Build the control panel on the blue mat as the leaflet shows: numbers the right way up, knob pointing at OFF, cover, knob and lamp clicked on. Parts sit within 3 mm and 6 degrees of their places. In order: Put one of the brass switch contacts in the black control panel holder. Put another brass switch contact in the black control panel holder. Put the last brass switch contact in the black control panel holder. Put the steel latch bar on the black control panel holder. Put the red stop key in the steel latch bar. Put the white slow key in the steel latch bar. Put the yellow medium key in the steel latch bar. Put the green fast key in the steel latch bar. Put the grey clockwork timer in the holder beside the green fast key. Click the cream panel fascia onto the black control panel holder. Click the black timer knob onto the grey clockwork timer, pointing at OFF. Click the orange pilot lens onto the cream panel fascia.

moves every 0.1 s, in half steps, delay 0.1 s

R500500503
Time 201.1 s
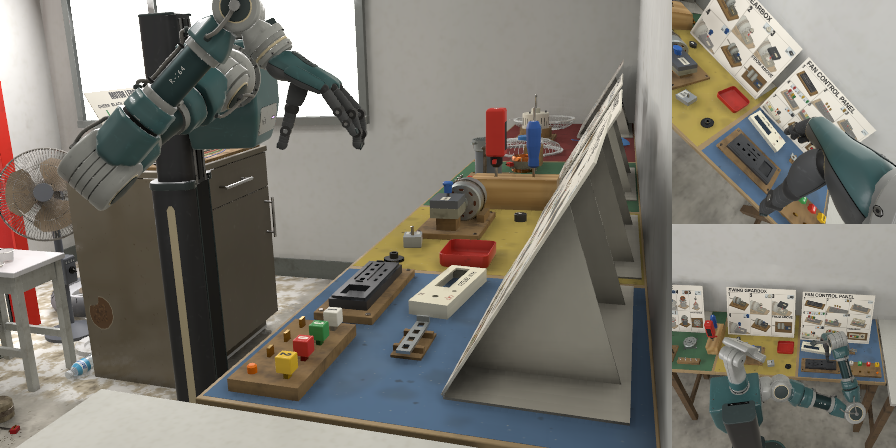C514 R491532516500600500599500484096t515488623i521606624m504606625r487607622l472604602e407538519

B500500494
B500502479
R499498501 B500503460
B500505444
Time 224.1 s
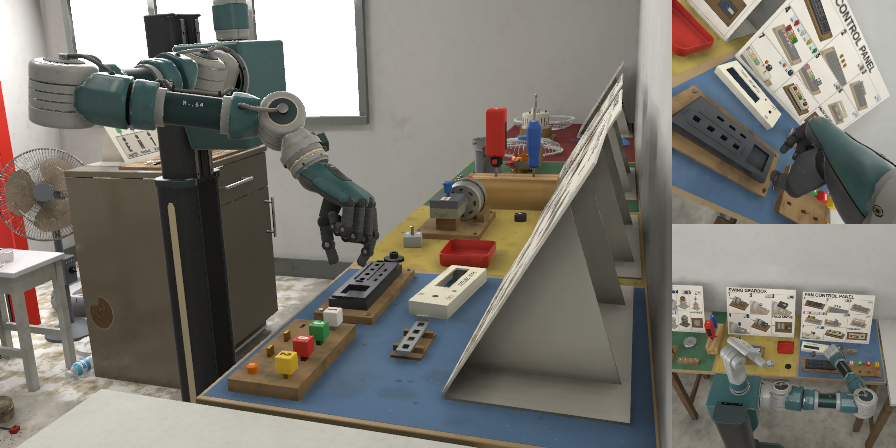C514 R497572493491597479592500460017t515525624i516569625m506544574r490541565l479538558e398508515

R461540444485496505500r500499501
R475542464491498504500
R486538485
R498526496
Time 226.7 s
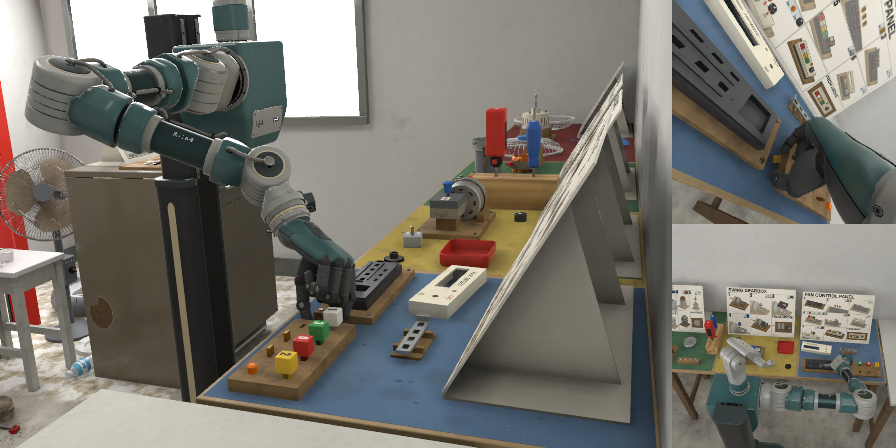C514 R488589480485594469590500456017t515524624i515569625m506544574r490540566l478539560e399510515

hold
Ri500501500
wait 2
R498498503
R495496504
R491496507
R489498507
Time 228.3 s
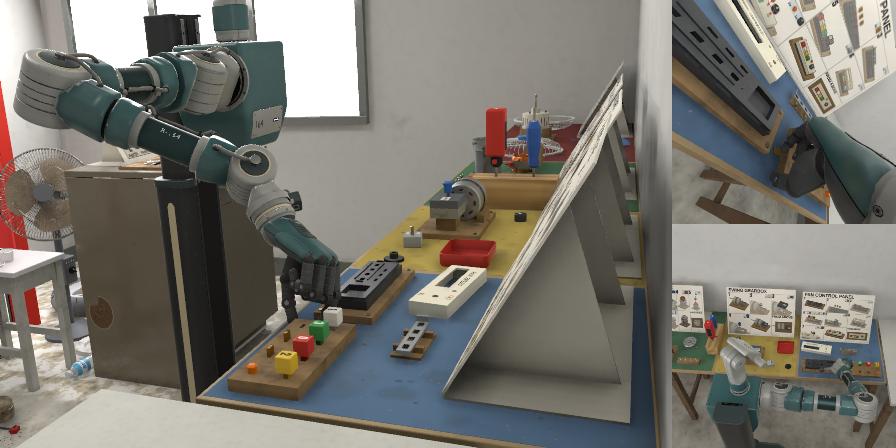C514 R482589482485594469590500456018t515524624i515570625m506544574r490540566l478539559e394507517

R483500509
R484500507
R487500506
R490500505
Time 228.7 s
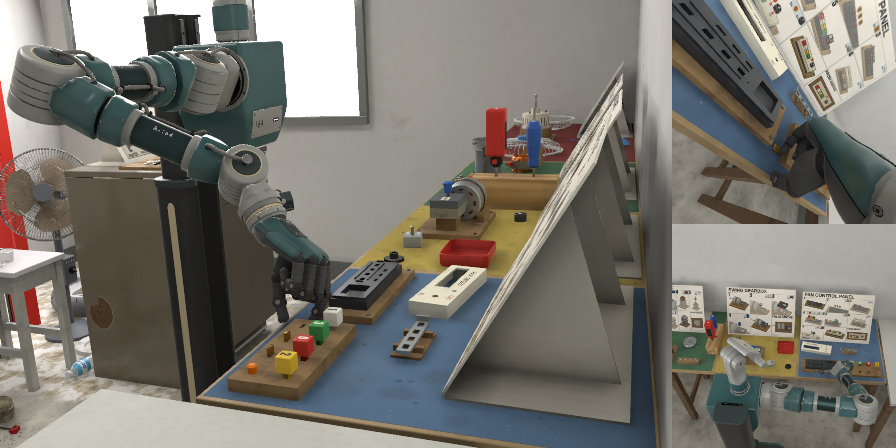C514 R479589484485594469590500456018t515524624i515570625m506544574r490540566l478539559e391506518

R495498504
R501494503
R504486500
R504474500
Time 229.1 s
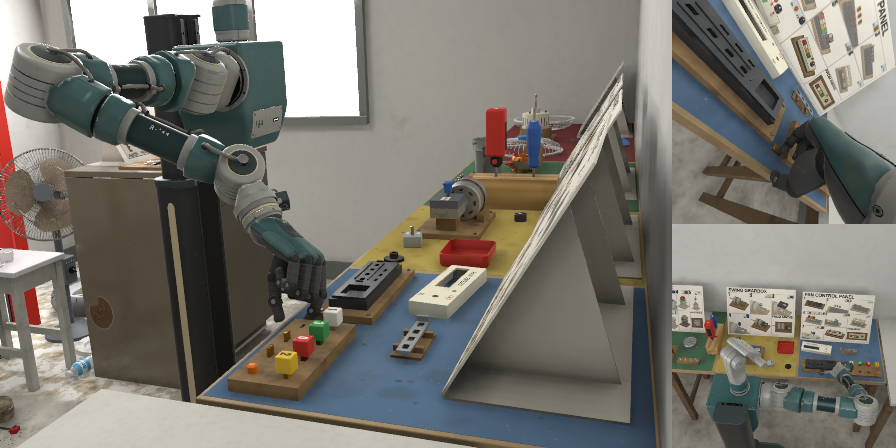C514 R478589484485594469590500456018t515524624i515569625m506544574r490540566l478539560e390505519

R502462501505500496500
R499452502513500494500
R499448502522500490500
R498450499526500488500
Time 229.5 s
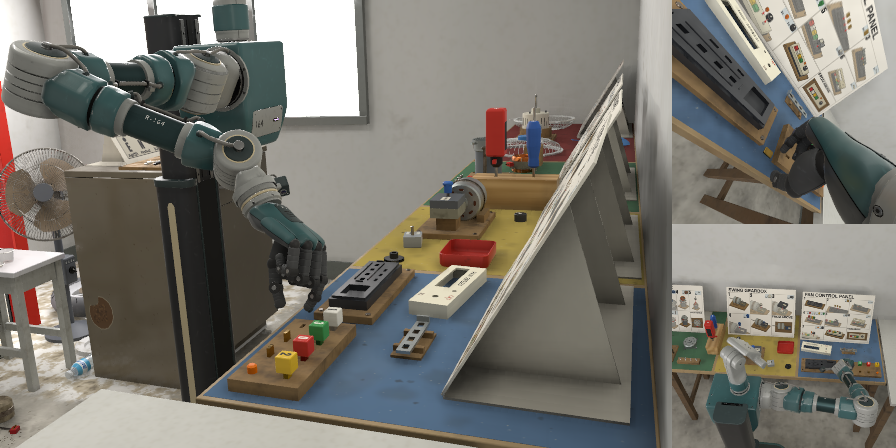C514 R479582484487595473590500456018t515524624i515569625m506544574r490540566l478539560e388503520

R498462499523500488500
R500474500517500491500
R499486502510500495500
R499494502507500497500
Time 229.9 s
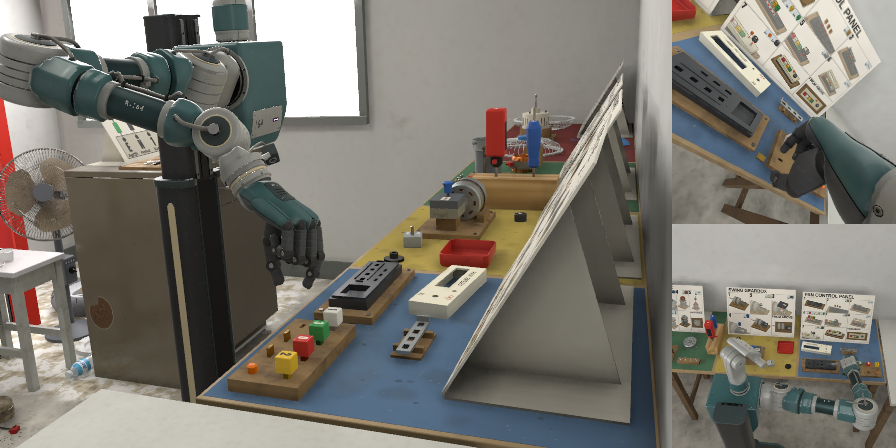C514 R479575484494599488590500456018t515524624i515569625m506544574r490540566l478539560e385500523

hold
hold
hold
Ri500501500
Rt500495501i499506501
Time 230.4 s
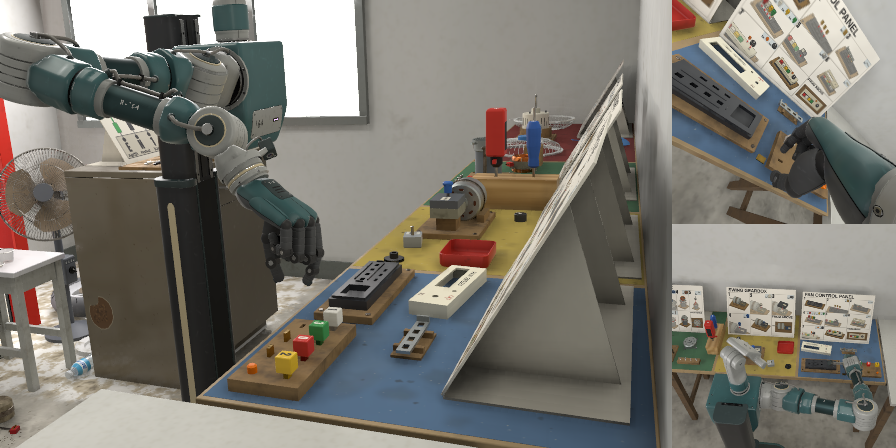C514 R479574484496599491590500456018t515524624i515569625m506544574r490540566l478539560e384500523

Rt500484502i499518502
Rt500472500i500527500
Rt500470498i501529497
Rt500478497
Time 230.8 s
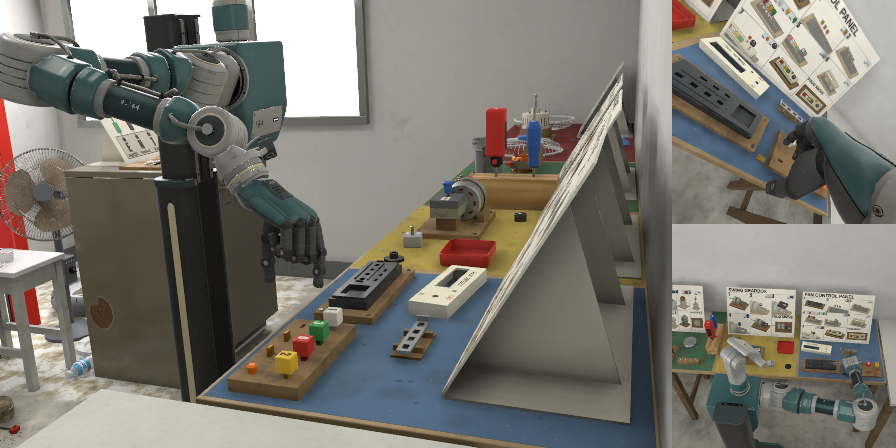C514 R479574484496599491590500456049t515504626i515592627m506544574r490540566l478539560e384500523

hold
hold
hold
R507504500505500499500t500503501i499497501
R515510498510500495500t500508501i499492501
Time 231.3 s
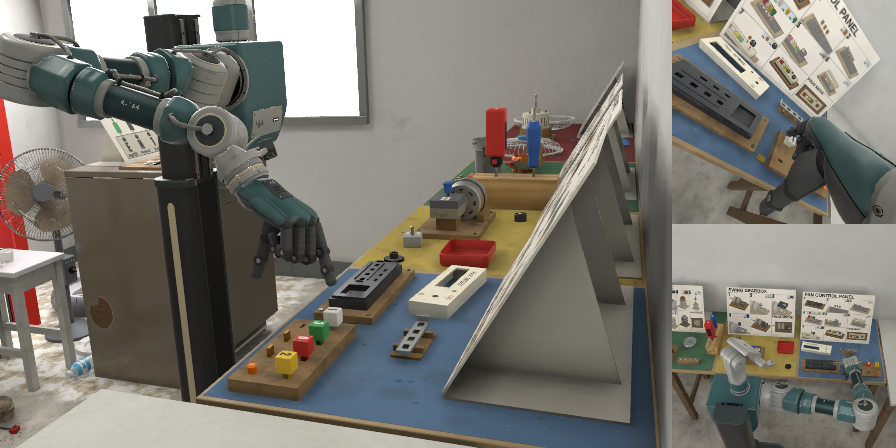C514 R479574484496599491590500456072t515488623i515605624m506544574r490540566l478539560e385500523

R520530498513500494500t500511501i499489501
R515548498510500495500t500512501i500488500
R512556500508500495500t500510497i500488492
R506550501504500498500t500510491i500487486
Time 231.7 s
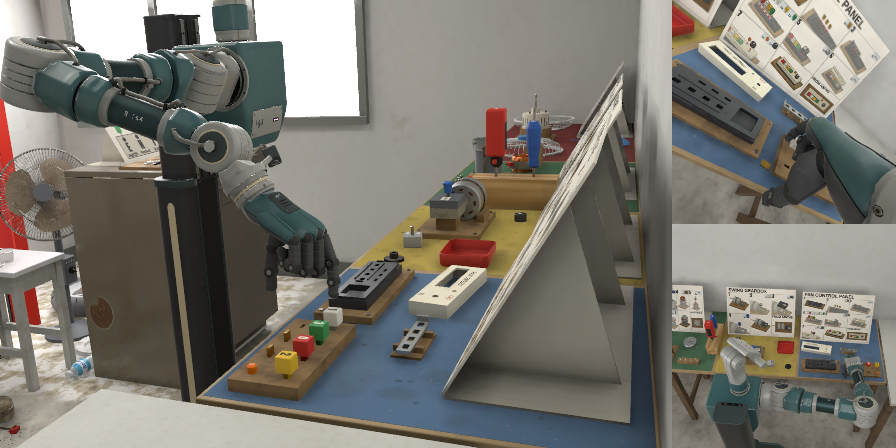C514 R482580483499600498590500456055t515499625i515593625m506544574r490540566l478539560e388502520

R501538503t500512484i501489484
R500524504t501510485i502490489
R498512503t501510490i502490495
R499506502t502511496i502490499
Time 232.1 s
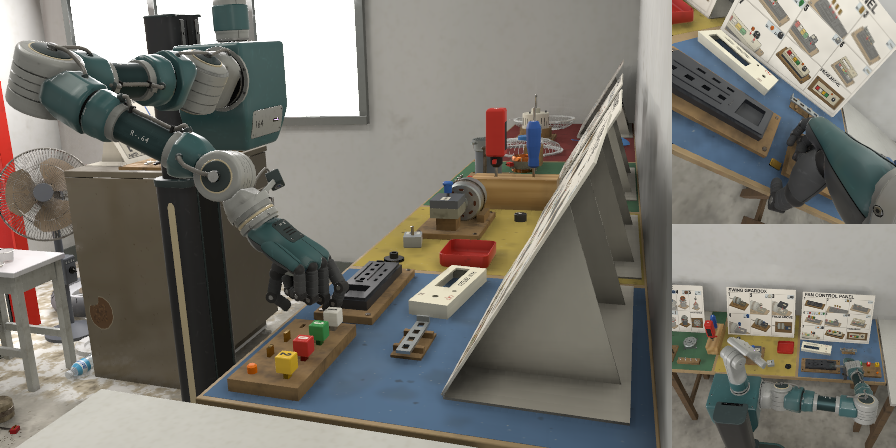C514 R483588483500600500590500456032t515514611i516577609m506544574r490540566l478539560e391504518

R499502502t501510498i500495500
Rt501509499i500495500
Rt500498499i500499499r500500499
Ri500498500r499500500
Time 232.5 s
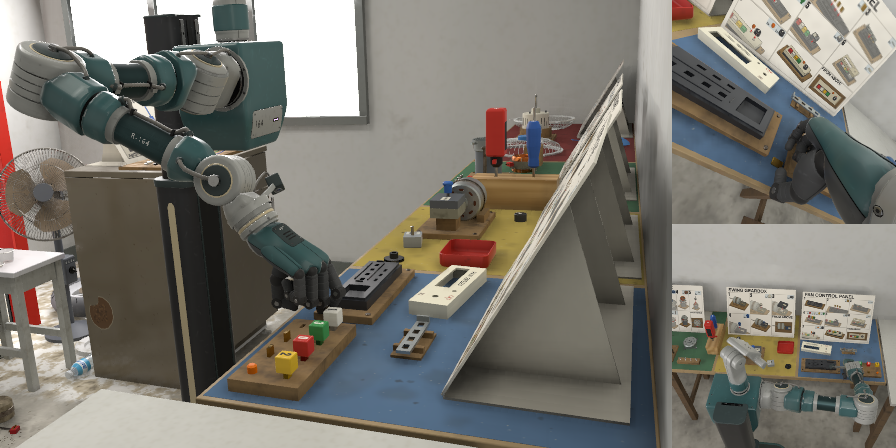C514 R483589483500600500590500456016t517526606i517568608m506544574r490540566l478539560e391504518

Rt500499500r499500500
Rr500500501
Rt500504500i500499500r501500500
Rt500501500
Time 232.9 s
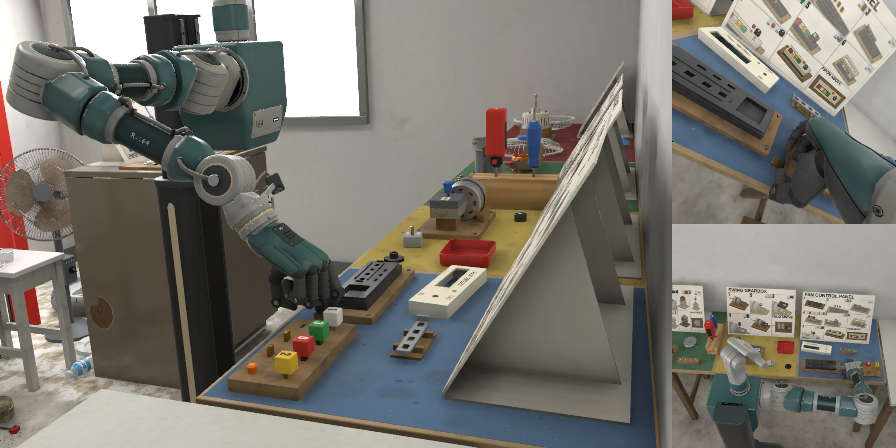C514 R483589483500600500590500456016t517525606i517566608m506544574r490540566l478539560e391504518

Rt500502500i500496499m500500499r500500498l501500499
R501502503t500500501i500499500m500500501r499500500l501500500
R501506503t500502499i500498499m500500499r500500499l500500499
R501510503t501502500i500501500m500500501r500500501l500500501
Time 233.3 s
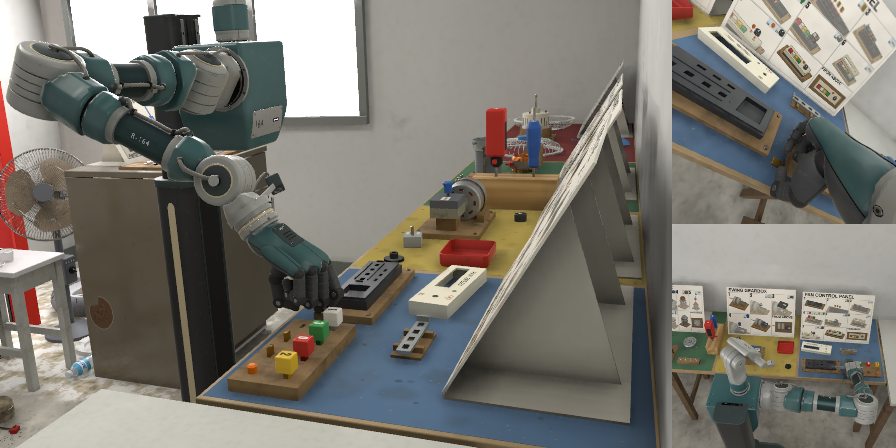C514 R483589483500600500590500456013t517526607i518564607m506544574r490540565l479539559e391504518

R501512503
R500512504i500501501
R500510504
R501508503
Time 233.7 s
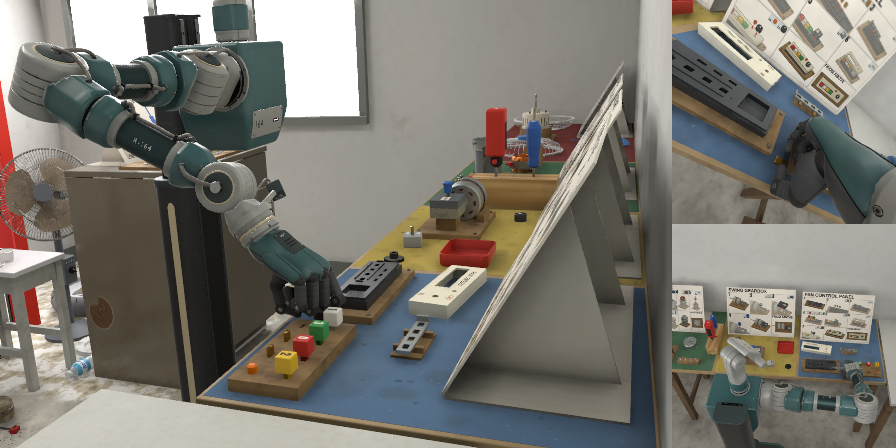C514 R483592483500600500590500456011t518529606i518565608m506544574r490540566l479539560e392505518

R501508503
R501508503
R498508503
R499506502
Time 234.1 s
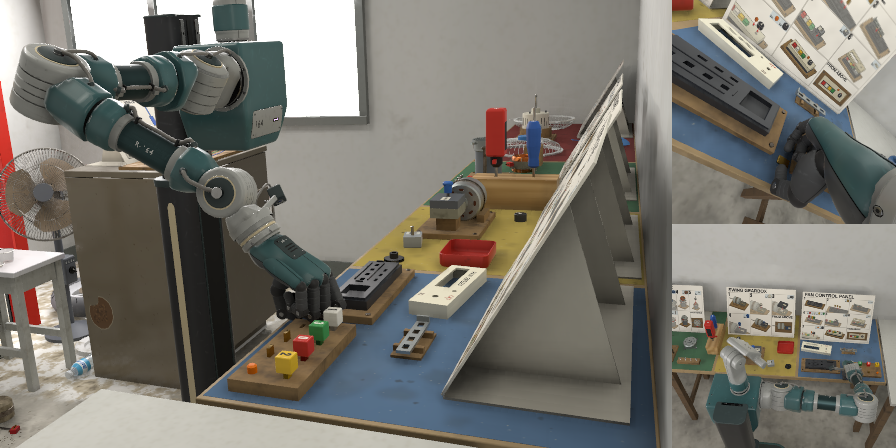C514 R483594483500600500590500456011t518529606i518565608m506544574r490540566l479539560e393505517

R499506502
hold
R501500503
hold
hold
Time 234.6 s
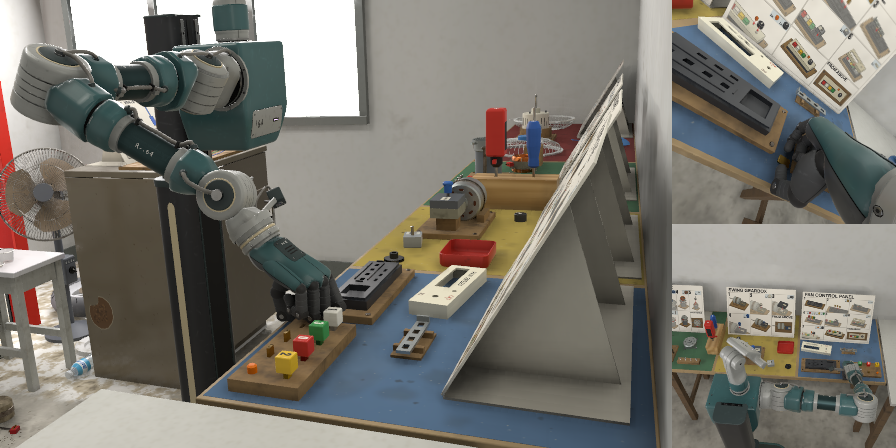C514 R483594483501600499590499456011t518529606i518565608m506543574r490540566l479539560e394506517

R498500503
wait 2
R500500504t500502500i500498500
Rt499505500i500495500
Rt500505500
Ri501495500
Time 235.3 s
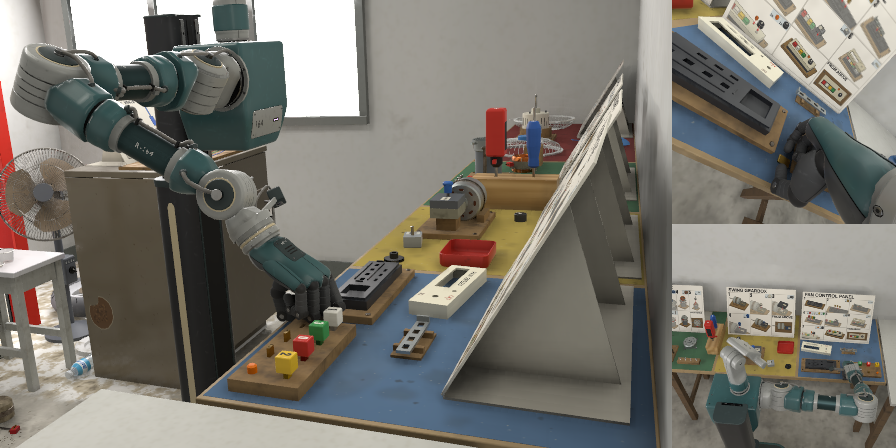C514 R483594483500600500590500456009t518530606i518564608m506544575r490540566l479539560e393505517

Ri501495500
Rt500501500i501495500
Rt500502500i501495500
Rt500499500i500499500
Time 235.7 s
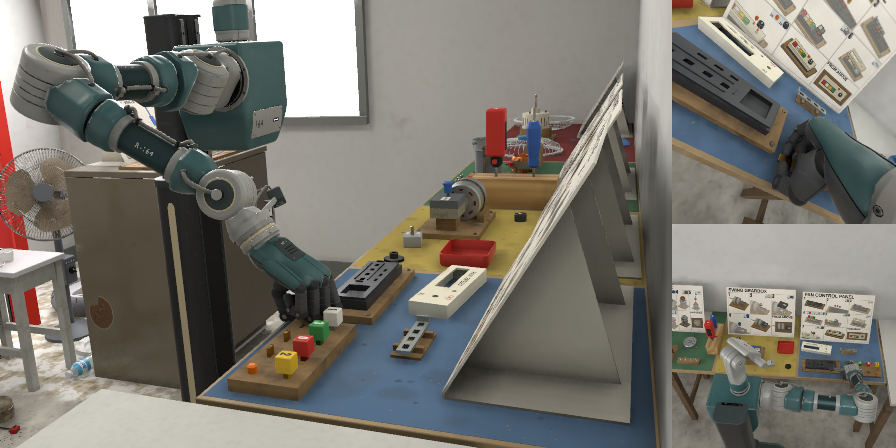C514 R483594483500600500590500456002t518534606i519558608m506544575r490540566l479539560e393505517

Rt500501499i500497498m500500499r500500499l500500499
Rt500502498i500496497m500500497r500500497l500500497
Rl501500497
Rt500504498i501495498m500500497r500500497
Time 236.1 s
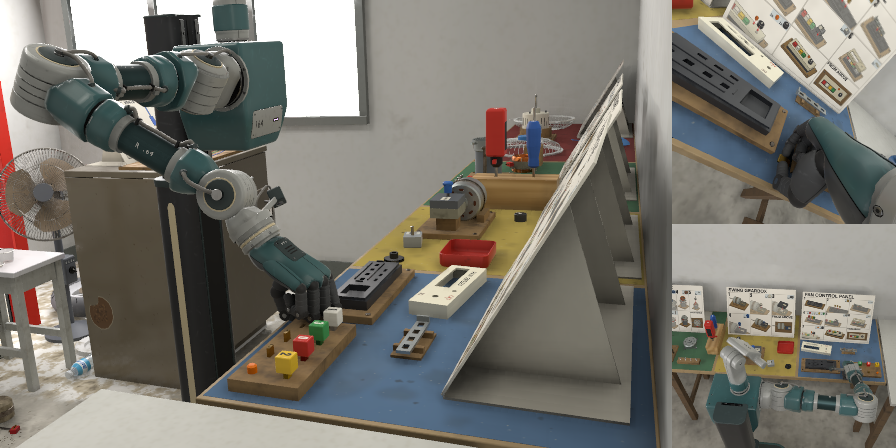C514 R483594483500600500590500456002t518534606i518557608m506544574r490540565l478539559e393505517

Rm500500497r500500497l501501498
Rm500500497l500500498
Rm500500497r500500497l500500498
Rm500500497r500500497l500500498
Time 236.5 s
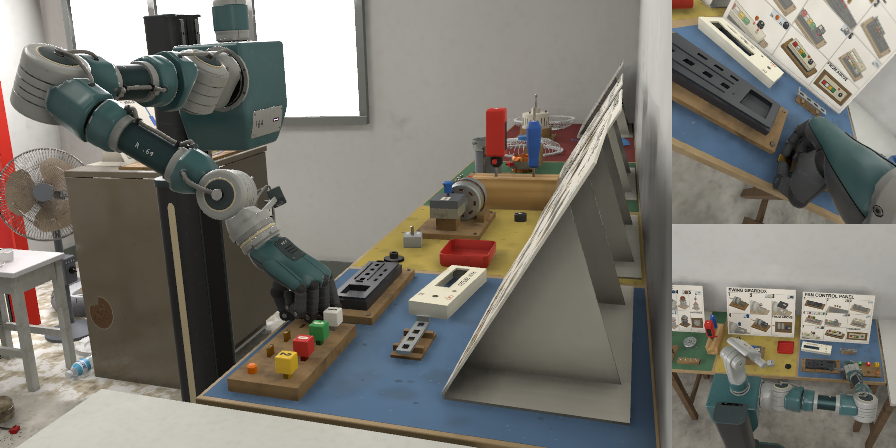C514 R483594483500600500590500456002t518534606i519557608m507544570r490540561l479540556e393505517

hold
Rm500500497r500501498l500501498
hold
hold
R501484503m500500499r500502499l500501499
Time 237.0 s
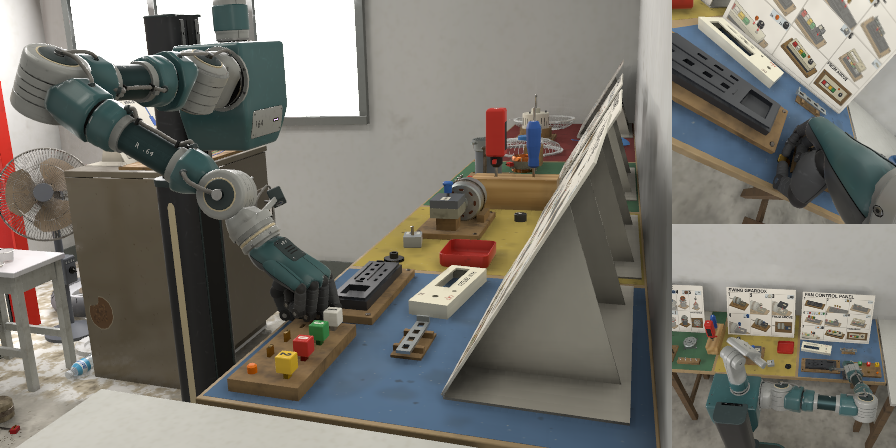C514 R483594483500600500590500456002t518534606i519557608m507544566r490541558l478541553e393505517

R500468504500496500500
R501454505500480500500
R502456508500462500500
R507462509500446500500
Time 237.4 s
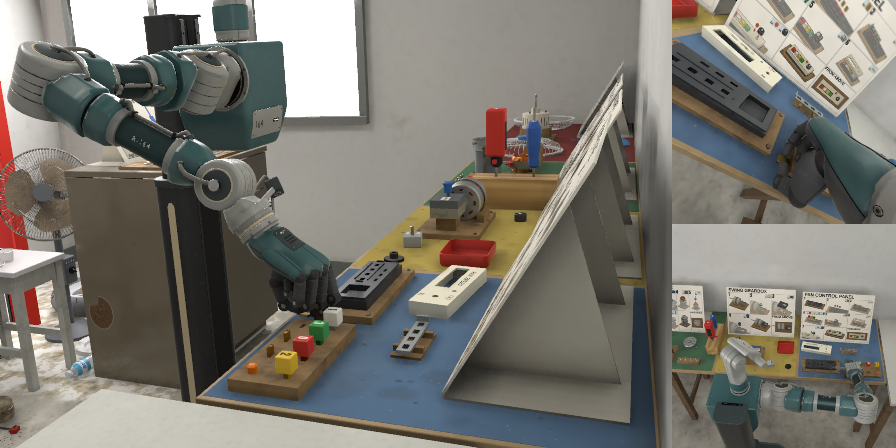C514 R483589483500600500592500461002t518534606i519556608m507544565r490542557l478542552e392504518

R507472511498438499500
R510478515499432497500
R510482518501428498500
R512484519500424500500
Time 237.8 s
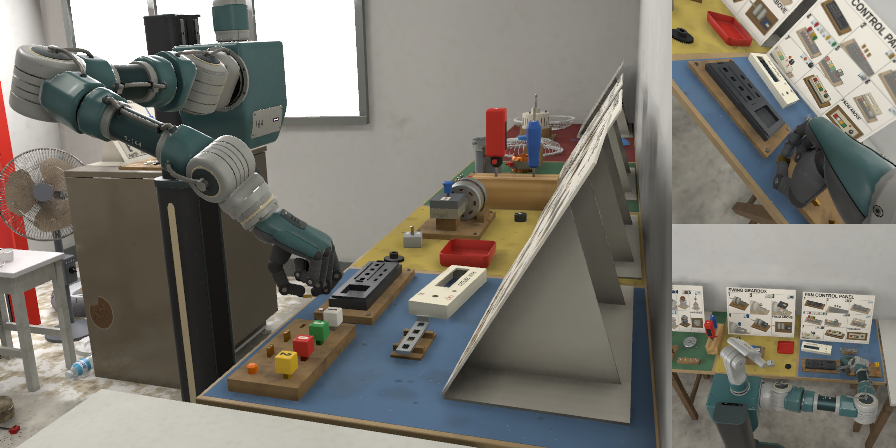C514 R484583485500600500600500500002t518534606i519556608m507544565r490542557l478542552e393506518

R510486518498424499500
R511488516498424499500
R509490517500426500500
R510492518500426500500
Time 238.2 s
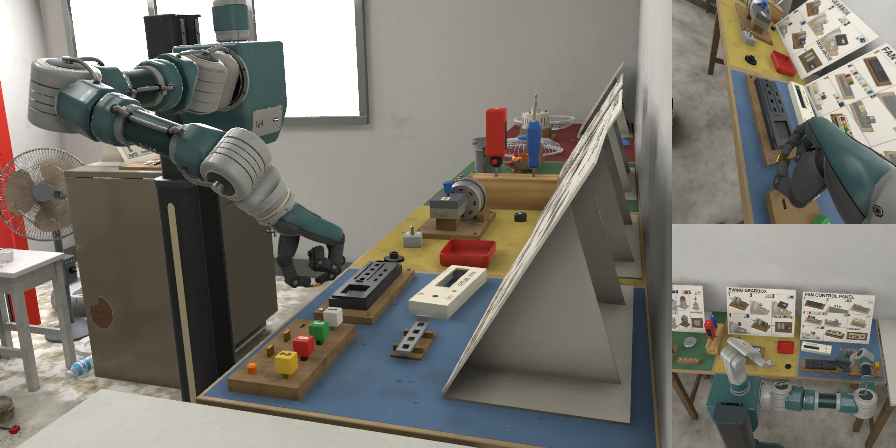C514 R486581488501600500587500550002t518534606i519556609m507544565r490542557l478542552e400510514

R510492518500426500500
R510492518500424500500
R510494518499426502500
R510496518499426502500e570516488
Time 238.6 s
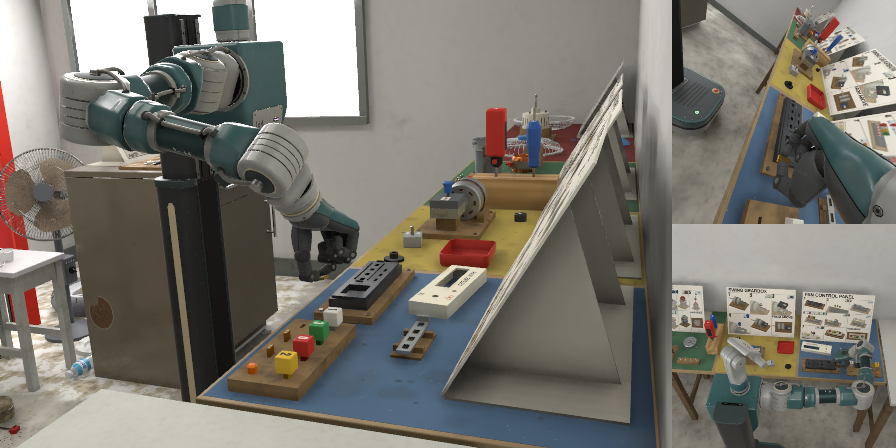C514 R489579492501600501551499586002t518534606i519556609m507544565r490542557l478542552e412515510

R510496518499426502500e571512491
R509496517499426502500e570510493
R509498520499426502500
R509498520497426501500
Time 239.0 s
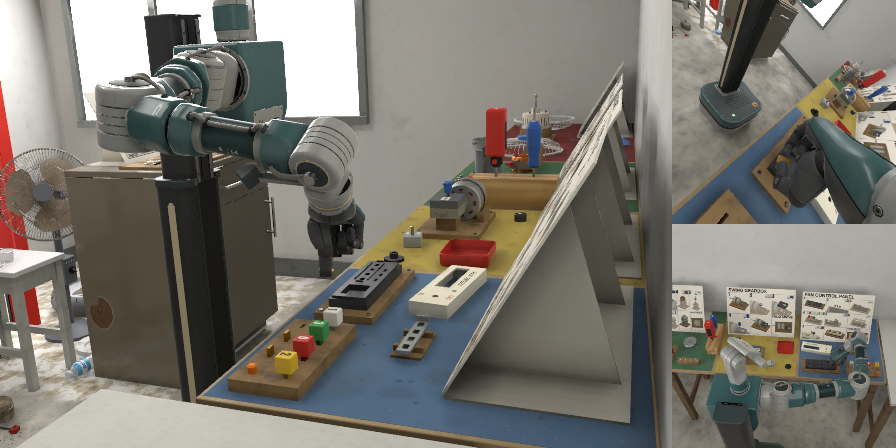C514 R491579495500600501502499600002t518534606i519556609m507544565r490542557l478542552e425518508

R510500518500426500500
R510500518500426500500
R510502518500426500500
R509504520497428501500
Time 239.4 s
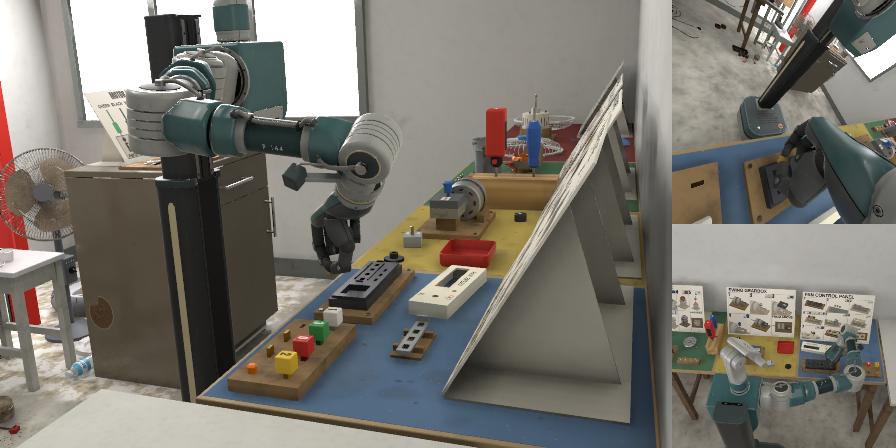C514 R493579498500600501452499588002t518534606i519556609m507544565r490542557l478542552e436520508

R509508517499432502500e533494503
R506514513499450502500
R502518508
R500518504
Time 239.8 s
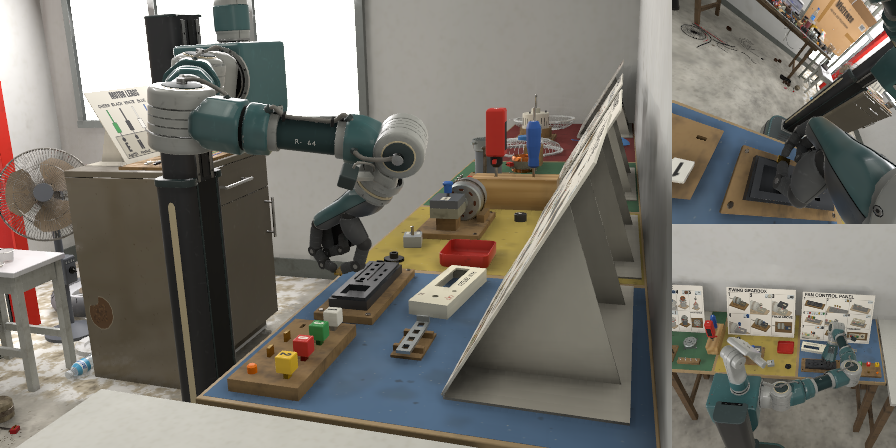C514 R495581501500600501418500558002t518534606i519556609m507544565r490542557l478542552e442519508

R499512502
hold
R498502503
hold
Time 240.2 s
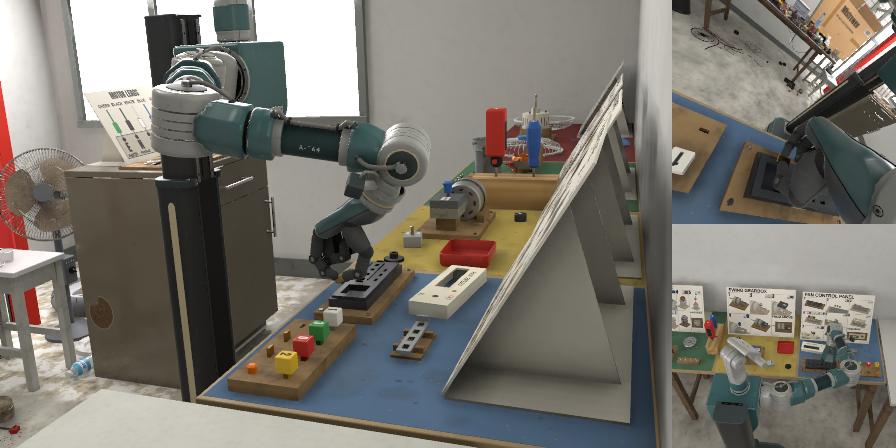C514 R495584501499600500417499556002t518534606i519556609m507544565r490542557l478542552e443520509

hold
hold
R501498503498500499500
R501502505493500503500
R500506507487500506500
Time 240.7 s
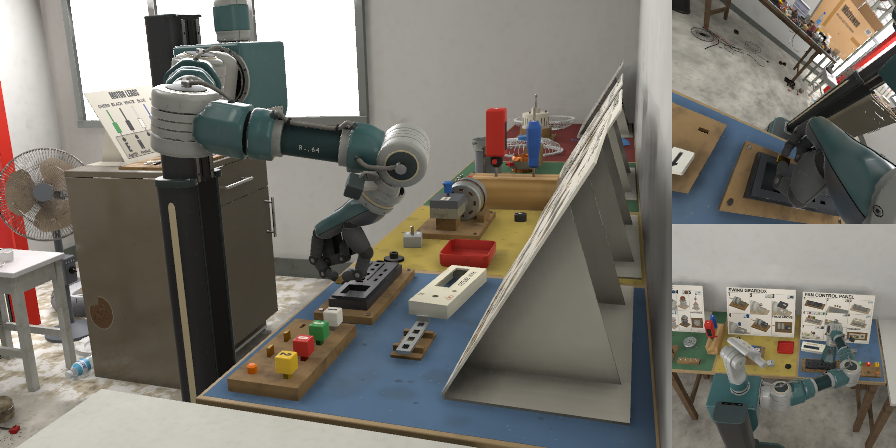C514 R495584501500600500417500556002t518534606i519556609m507544565r490542557l478542552e443520509

R501510510485500510500
R501510510486500508500
R500508507
R498506503
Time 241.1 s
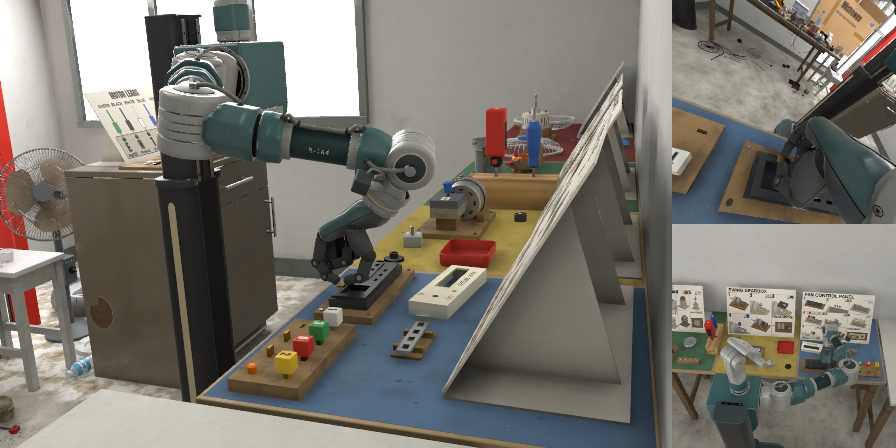C514 R496586502494599490417500556002t518534606i519556609m507544565r490542557l478542552e445521509

R497504501
R499504502
R499504502
R499498502
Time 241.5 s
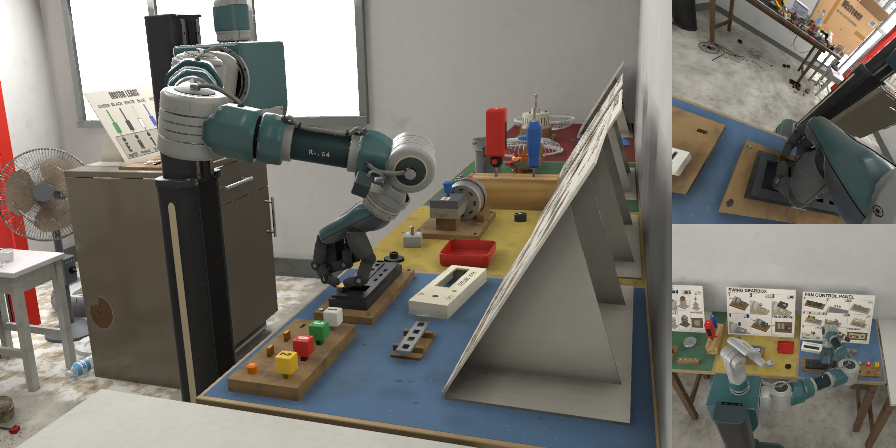C514 R496587502494599490417500556002t518534606i519556608m507544565r490542557l478542552e445522509

hold
hold
hold
hold
